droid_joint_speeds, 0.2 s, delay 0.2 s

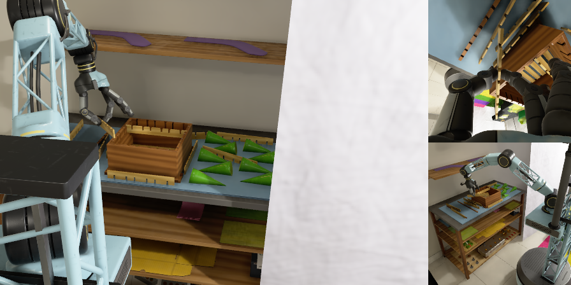R joints -24 49 -13 67 -2 71 70, 845 177 168, -5 -22 -97, 58 -80 15, 0, tips 0 -14 175, 30 100 174, 0 9 177, -30 100 174. Torso joints 457. Base. Camera -562 -349 781, 90 7 -43, 10 -99 4

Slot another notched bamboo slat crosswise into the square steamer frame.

[0.53, -0.29, 0.42, 0.42, -0.21, -0.41, -1.38, 1.00, 0.000, 0.000, 0.000, 0.000, 0.000, 0.000, 0.000, 0.000, 0.000, 0.000, 0.000, 0.000, 0.000, 0.000, 0.000, 0.00]
